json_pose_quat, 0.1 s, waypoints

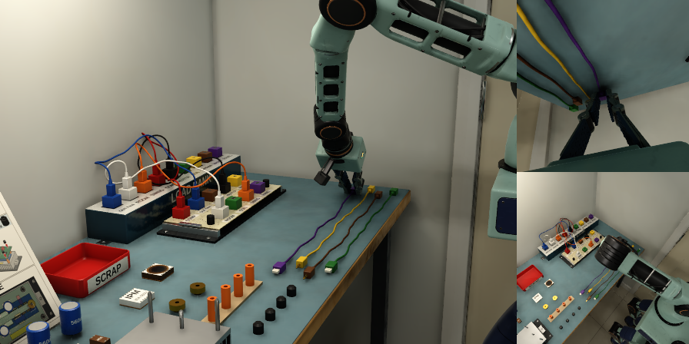R 450 -285 27, 3 -70 -71, 100 1 2, 16. Base. Camera 20 1166 479, 41 -87 -27, -91 -42 -1
{"arm": {"position": [0.450, -0.285, 0.027], "rotation": [0.278, 0.652, 0.655, -0.260], "gripper": 0.016}, "base": [0.000, 0.000, 0.000]}

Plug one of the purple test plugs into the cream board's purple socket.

{"arm": {"position": [0.464, -0.267, 0.077], "rotation": [0.298, 0.740, 0.584, -0.149], "gripper": 0.000}, "base": [0.001, -0.001, 0.000]}
